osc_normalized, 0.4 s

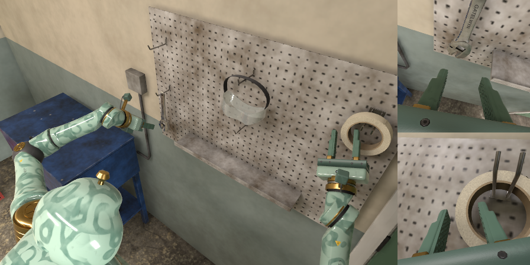R 672 -277 1454, 78 34 52, 11 -90 42, 42. L 564 407 1212, 75 -2 -66, 4 -100 7, 46. Camera -2 -331 1939, 59 48 -65, 63 -78 0

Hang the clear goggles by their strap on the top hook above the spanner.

[-0.110, -0.014, -0.019, 0.000, 0.000, 0.000, 0.24, 0.000, -0.001, 0.000, 0.000, 0.000, 0.000, 0.16]
